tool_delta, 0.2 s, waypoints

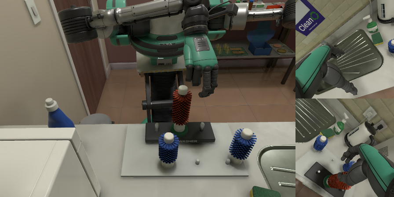R 135 322 426, 0 100 1, 14 1 -99, 35, tips 15 22 124, 24 72 125, 6 72 125, -10 40 66, -21 39 60. L 448 224 418, 0 100 0, -6 0 100, 96, tips 15 12 123, 21 -106 124, 4 -106 125, -13 -107 122, -28 -104 102. Camera 546, -2 64 76, 100 4 0

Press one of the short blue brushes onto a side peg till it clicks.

R542528517500500500499t500500500i500500500m500500500r500500500l500500500 L499500500500500500500
